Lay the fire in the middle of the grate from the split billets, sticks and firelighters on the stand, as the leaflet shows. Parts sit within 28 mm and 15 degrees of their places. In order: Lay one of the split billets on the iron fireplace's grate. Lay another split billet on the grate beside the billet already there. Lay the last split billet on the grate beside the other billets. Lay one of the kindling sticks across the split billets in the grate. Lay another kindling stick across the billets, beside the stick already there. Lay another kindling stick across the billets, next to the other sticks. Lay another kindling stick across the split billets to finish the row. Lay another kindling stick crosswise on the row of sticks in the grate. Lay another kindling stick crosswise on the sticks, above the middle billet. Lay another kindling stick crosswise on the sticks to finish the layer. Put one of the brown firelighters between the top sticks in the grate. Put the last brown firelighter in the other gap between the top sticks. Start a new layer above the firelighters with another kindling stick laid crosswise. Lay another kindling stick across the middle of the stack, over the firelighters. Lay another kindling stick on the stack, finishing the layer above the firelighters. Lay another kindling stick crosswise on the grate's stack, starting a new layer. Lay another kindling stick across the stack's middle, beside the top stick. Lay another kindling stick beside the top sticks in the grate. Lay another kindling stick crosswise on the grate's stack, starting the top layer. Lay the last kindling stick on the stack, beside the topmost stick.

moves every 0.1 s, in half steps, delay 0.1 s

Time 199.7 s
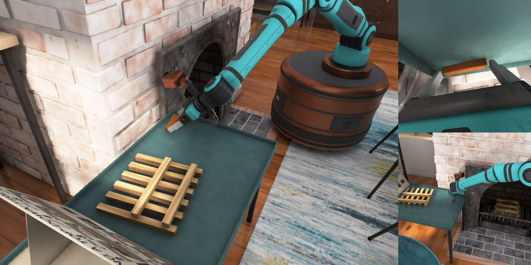C537 R483662475431571518474500403110

R502500500500500500479
hold
hold
hold
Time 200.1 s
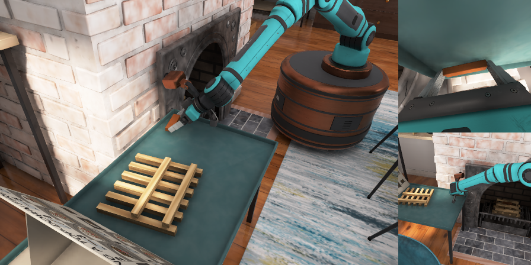C537 R483662475432571518474500403099

R502496500
R502482500
R506462501
R515444509504500502500
R528434520506500501500
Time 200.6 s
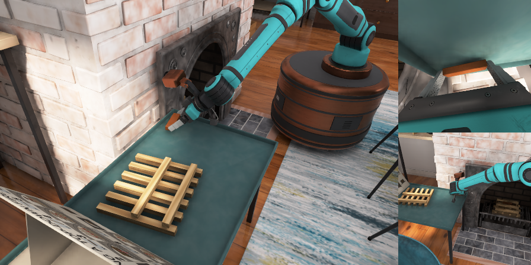C537 R483658475431571518474500403099

R544438542506502503500
R556450567506504503500
R564470593
R568488607506504501500
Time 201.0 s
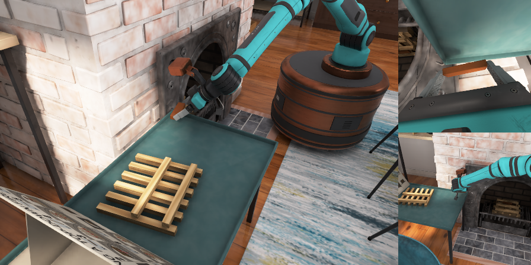C537 R490649482430569521474503404099

R564504607506506499500
R554514594
R536514565
hold
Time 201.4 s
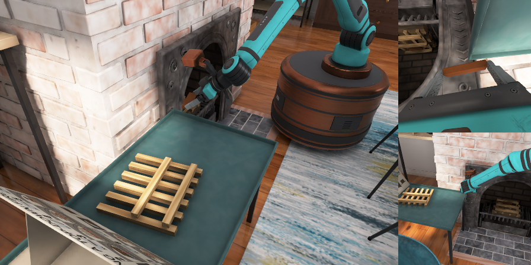C537 R499649499431568524472505404099

hold
hold
hold
hold
hold
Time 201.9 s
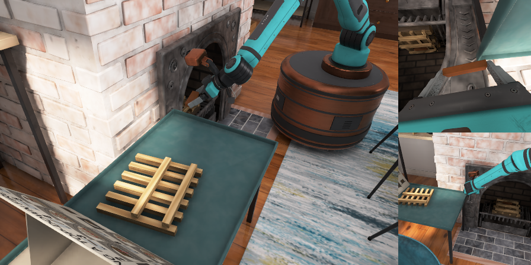C537 R501650502431568525471506404099

R511510529502504504500
R521524560506506505500
R530546592509508509500
R535562607511510509500
R536576615513510509500
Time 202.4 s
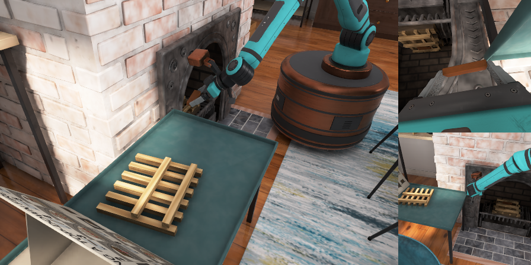C537 R504655512430565529468507406099

R534582615513510509500
R534584613513510511500
R532586614513510511500
R528586614511508511500
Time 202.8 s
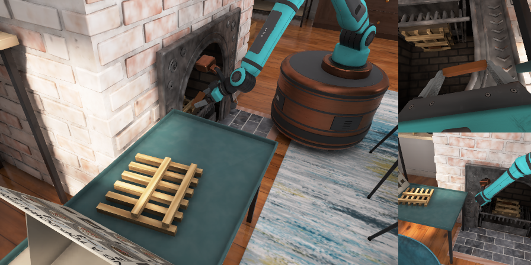C537 R509668531428558537462512408099

R524586614509508509500
R514582615507506509500
R500580618505506508500
R480570620500506504500
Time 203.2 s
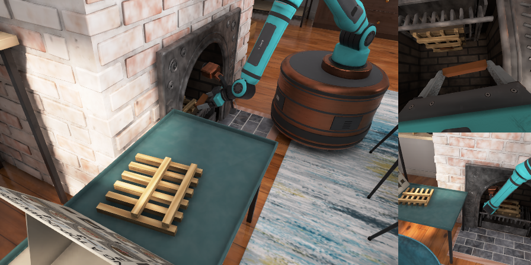C537 R512682550426552543458514411099

R462562622496508500500
R444552619492508499500
R434546616490506497500
R426544615490504495500
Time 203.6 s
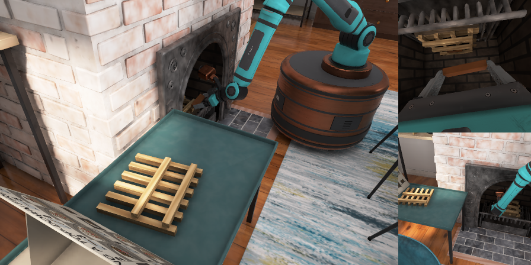C537 R505692570428553545454512412099

R423544611488504495500
R423552607485504493500
R427562603485502491500
R436576592483500489500
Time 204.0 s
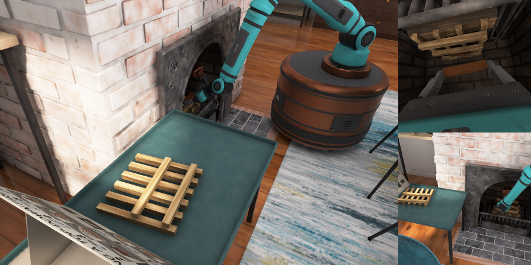C537 R492701588431559542452507413099

R447590581483498489500
R463592559483498489500
R476588542485498489500
R486568523489498493500
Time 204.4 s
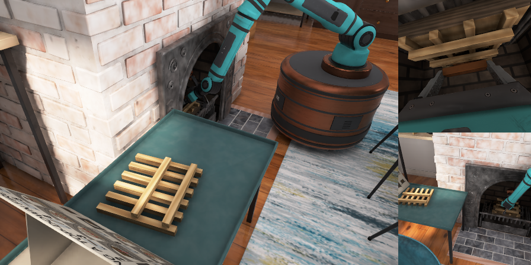C537 R483715601436567536453502412099

R495552510494498497511
R498528504
R502514502
hold
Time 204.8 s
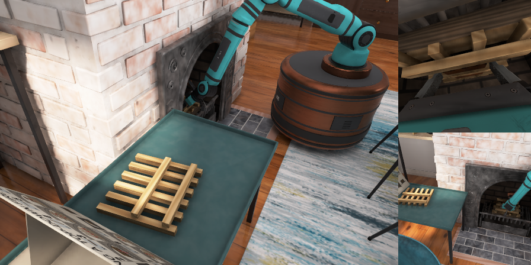C537 R482723603437570533454500411110

R504498500
R511486493
R523468486
R536440475502498500500
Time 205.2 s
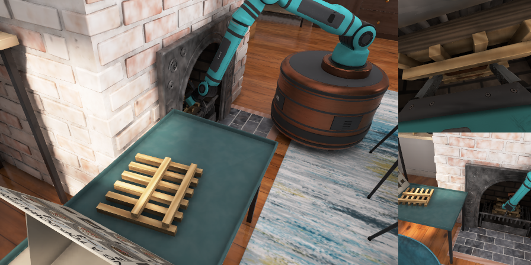C537 R483722603437570533454500411110

R547420466504496498500
R560408451505492494500
R571408438507490487500
R574420429509488485500
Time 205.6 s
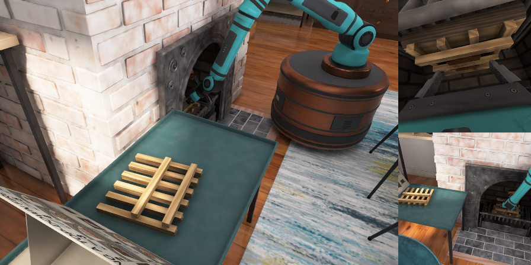C537 R491710596437571533456503410110

R570438432509486483500
R550464451
R528482473
hold
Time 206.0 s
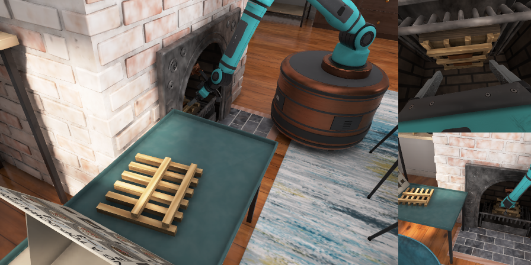C537 R501700586441574532463510408110

hold
hold
hold
R524490480503494494460
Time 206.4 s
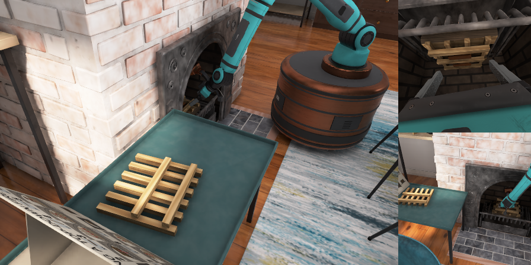C537 R502699586441574531463510408110

R548480456509488485460
R574466429512482479460
R589460412512478475460
R594454403512474475470
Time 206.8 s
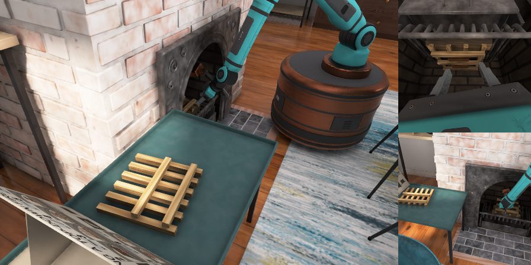C537 R512695576446578531473519406043

R596452399512472473500
R589448394510472475500
R581442391508472475500
R568438386506470477500
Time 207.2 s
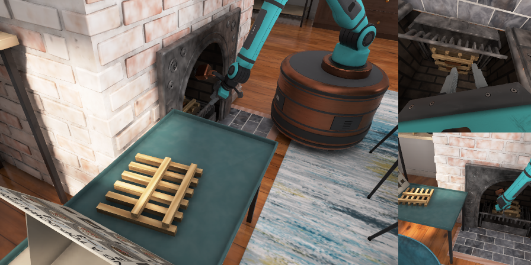C537 R527686559453583528491527404034

R556432383504470478500
R544428378500468480500
R531426373498468482500
R517426370495468484500
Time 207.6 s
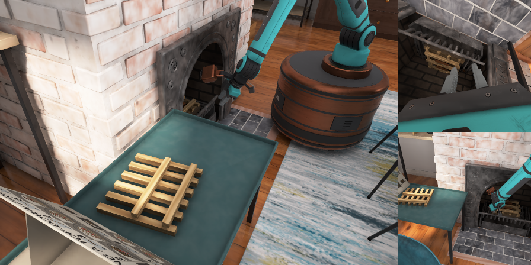C537 R535675540458588522512529405034

R506428367493468485500
R498432366491468487500
R490434364489466489500
R484440361487466489500
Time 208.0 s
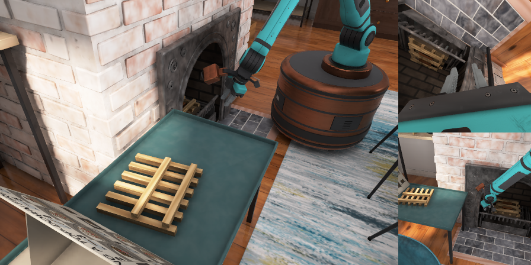C537 R535663518462592511531524408034

R478446359485466491500
R472452358483466491500
R467456356483464493500
R463462357482464496500
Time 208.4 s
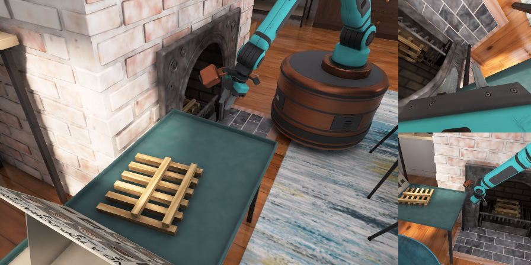C537 R531655495467594497550515415034

R459468355482464498500
R457478353480466498500
R453482354480466500500
R451488356478466502500
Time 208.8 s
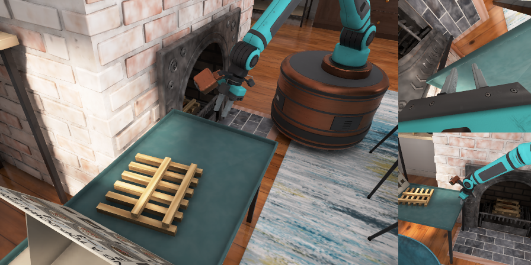C537 R525650470471594482566506425034

R449488356476466504500
R447492354476466504500
R447494354474466506500
R447498354475466510500
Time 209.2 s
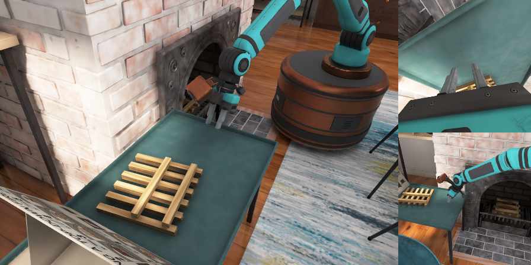C537 R516649446474590465579499439034

R447498356473466512500
R447498356471466515500
R447498356469466517500
R450498364470470519500
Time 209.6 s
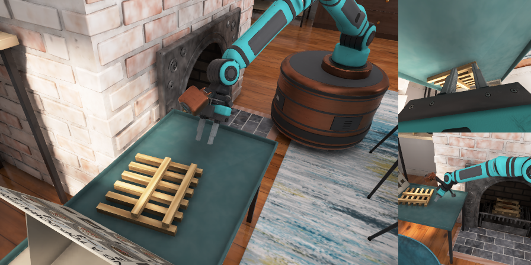C537 R508648422477582448590497456034

R457498377470474519500
R470498412477480514500
R481498447485488509500
R492498475
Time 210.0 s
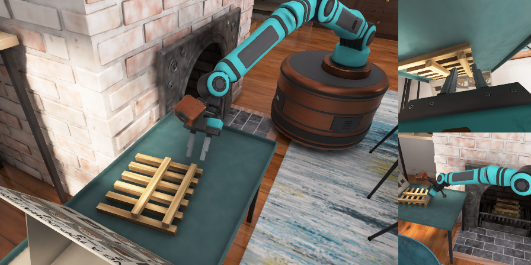C537 R502648406478573435595500468034

R497500490
hold
hold
hold
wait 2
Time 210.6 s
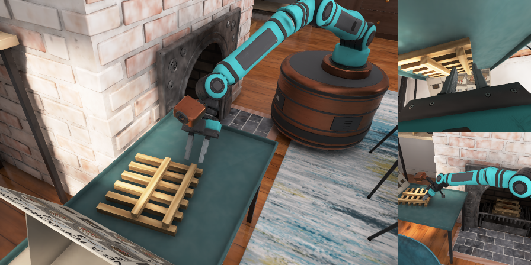C537 R502648405478571433595500469034

R500500502
hold
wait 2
R502522500498500502500
R500544498
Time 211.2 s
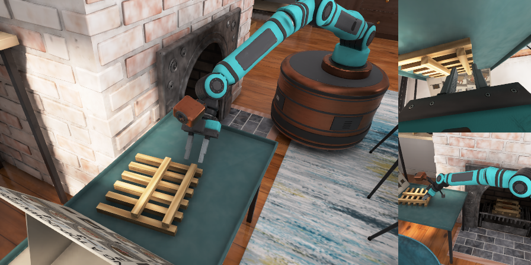C537 R502649405478571433595500469034

R500554498
R500546498
R502528500
hold
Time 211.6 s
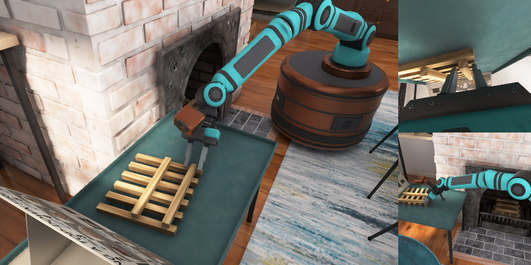C537 R501657405478571433595500469034

hold
R502500500500500500476
hold
hold
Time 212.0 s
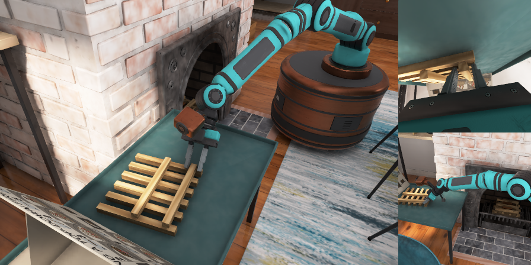C537 R502657405478571433595500469019

hold
R500496502
R500482502
R503462506500502500500
R504440520502508500500
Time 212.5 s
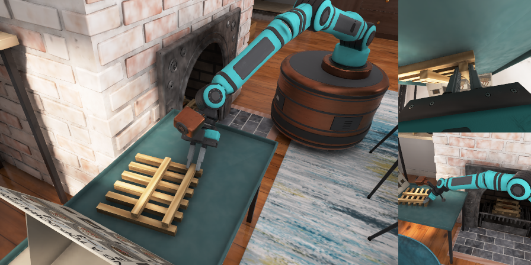C537 R501656405478571433595500469019

R507428539506514497500
R510428571512524495500
R515434601516532495500
R521448625516538495500
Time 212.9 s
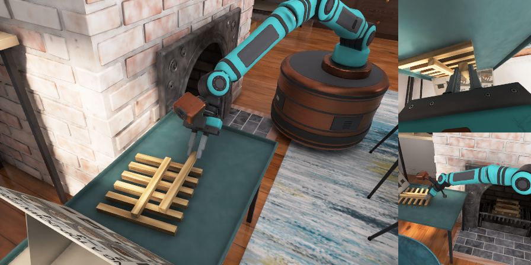C537 R502645412473573438592500460019

R524460636516540495500
R528472642514542495500
R529478646512540495500
R531484648510540495500
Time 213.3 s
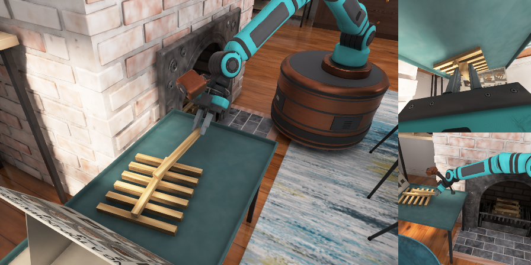C537 R506638434463579451580501440019

R531488648508538495500
R535490646506536495500
R535492646506534495500
R535492648504534496500
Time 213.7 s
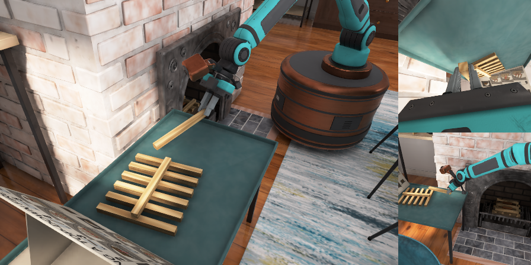C537 R511636459456581462566501425019

R535494646504534496500
R537496645502532498500
R537496643500532498500
R534496632500528498500
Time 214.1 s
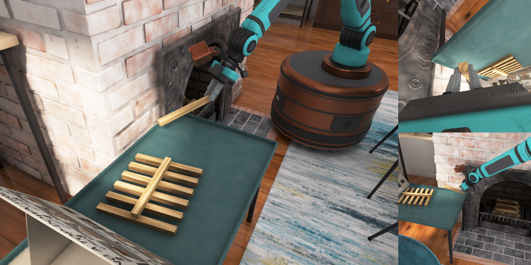C537 R516634483451582472551500414019

R530496612500524498500
R521498574500516498500
R513502539
R505502514502504500500
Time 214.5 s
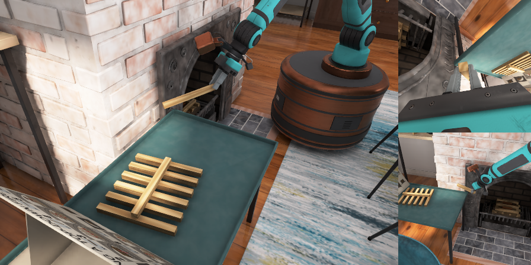C537 R520634500449583477539499408019

hold
hold
hold
hold
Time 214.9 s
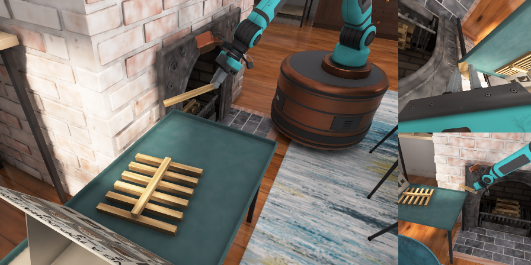C537 R520634501449583478538500408019

B502504500
B507516501
B513530502
B517539502
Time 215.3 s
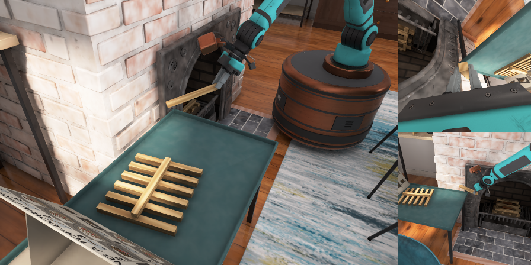C537 R527635502449583479539500408019

B516540502
B512533503
B507519503
hold
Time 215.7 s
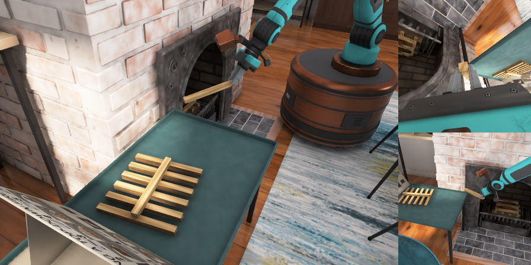C537 R541634509449583478539499408019

hold
hold
hold
hold
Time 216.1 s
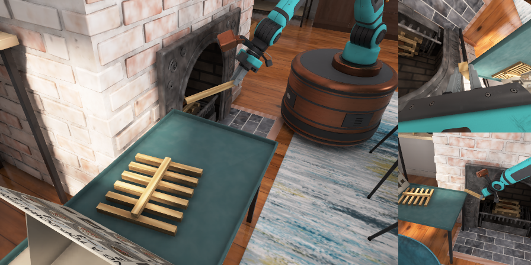C537 R541634508449583478539500408019

hold
R504504504
R508522525502506498500
R512544551506514495500
R517568579507520491500
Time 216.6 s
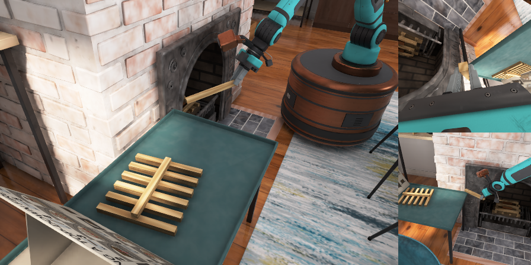C537 R541636511449584479538500407019

R520584595509524491500
R517592605509528491500
R514596609511530491500
R504594614511530493500
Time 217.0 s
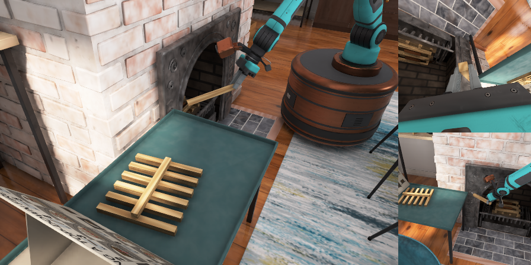C537 R544649526452587490525502403019

R496590615510530497500
R486588614508530499500
R478586614508530501500
R468582613506530505500
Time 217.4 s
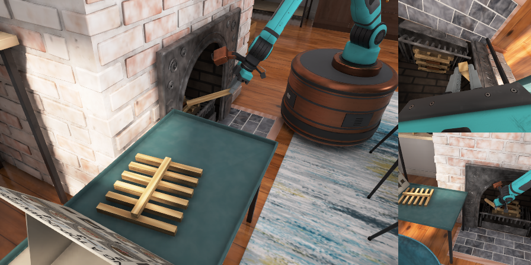C537 R542664545454589502507507401019

R460578614507528507500
R452572615505528510500
R446566615505526512500
R440562616503526514500
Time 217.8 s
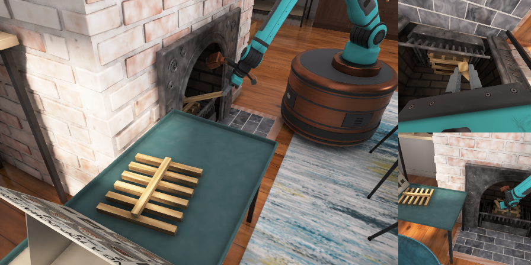C537 R535677564452587513491510401019

R436558614503524514500
R434558614501524516500
R432556614502524518500
R432556614502524520500
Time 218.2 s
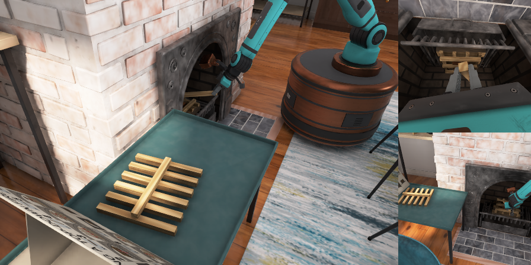C537 R524687583448583521476509403019

R432558612500522520500
R434560612500522520500
R433564608500520520500
R438576600500518520500
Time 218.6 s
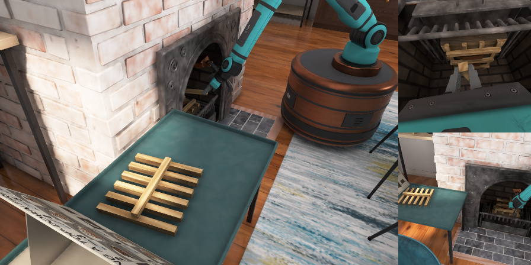C537 R512697601443577528463506407019

R446584589500516520500
R460584568499510516500
R474578544499506512500
R486562523
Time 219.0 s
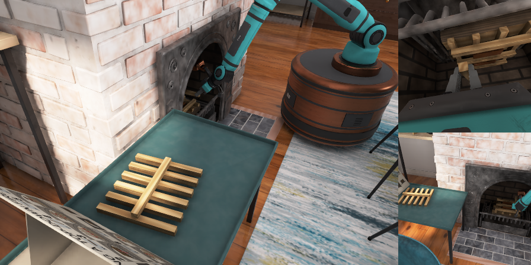C537 R504711615438572532455501411019

R495548510500502504515
R498528504
hold
R500504500
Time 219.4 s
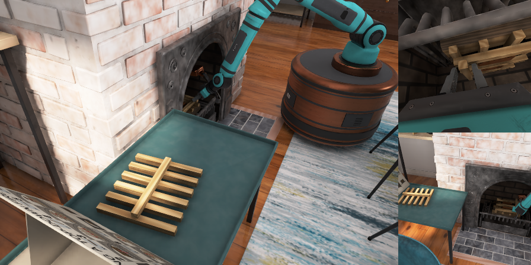C537 R502718617437570533453500411034

R504500500
R513488493
R527470486
R542446470500498498500
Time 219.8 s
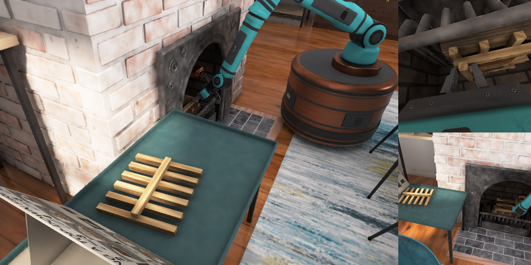C537 R503718617437570533453500411034

R554428457502496498500
R561418434505492494500
R561418416509488491500
R554428407509484489500
